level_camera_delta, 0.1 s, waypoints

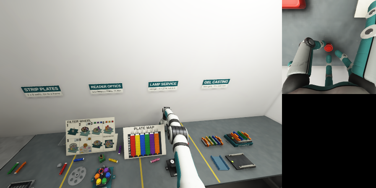R 252 833 782, 0 100 0, -67 0 74, 37, tips 0 -27 147, 113 -36 129, 16 21 146, -16 21 146, -113 -37 129. Base. Head -6 27. Camera 1714, 0 45 89, 100 0 0

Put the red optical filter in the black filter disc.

R501511500500500500499t500500500i500500500m499499500r501499500l500500500 B500501500
